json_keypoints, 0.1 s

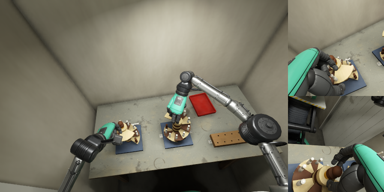R 508 -1 1073, 0 1 -100, -79 61 1, 36, tips 15 21 124, 24 72 125, 6 73 125, -10 40 66, -21 39 60. L 422 291 1136, 0 -26 -97, -100 0 0, 20, tips 15 -22 124, 15 -71 125, 6 -43 74, -10 -41 66, -21 -39 59. Base. Camera 158 139 1741, 62 2 -79, -11 -99 -12
{"right": {"points": [508.3, -1.5, 1192.6, 530.0, -17.9, 1072.4, 485.4, 16.4, 1072.8], "thumb": [15.0, 21.1, 124.5], "index": [24.0, 72.1, 125.5], "middle": [6.4, 72.5, 125.2], "ring": [-9.9, 39.8, 66.0], "little": [-21.1, 38.5, 59.5]}, "left": {"points": [421.8, 321.9, 1251.8, 402.2, 291.0, 1135.7, 442.2, 291.0, 1135.9], "thumb": [15.3, -22.2, 124.0], "index": [15.5, -71.3, 125.1], "middle": [6.1, -43.2, 74.1], "ring": [-10.0, -40.6, 65.9], "little": [-21.1, -39.3, 59.2]}, "base": [0.0, 0.0, 0.000]}

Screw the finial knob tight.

{"right": {"points": [508.3, -0.5, 1192.6, 521.9, -12.7, 1072.6, 493.4, 11.2, 1072.7], "thumb": [15.0, 33.1, 124.5], "index": [24.0, 60.1, 125.5], "middle": [6.4, 60.5, 125.2], "ring": [-10.0, 39.7, 66.1], "little": [-20.7, 38.6, 59.5]}, "left": {"points": [421.6, 322.1, 1251.6, 402.1, 291.2, 1135.6, 441.8, 291.2, 1135.7], "thumb": [15.1, -22.1, 124.0], "index": [15.4, -70.2, 125.1], "middle": [6.0, -43.2, 74.3], "ring": [-10.2, -40.7, 65.0], "little": [-21.2, -39.3, 59.0]}}
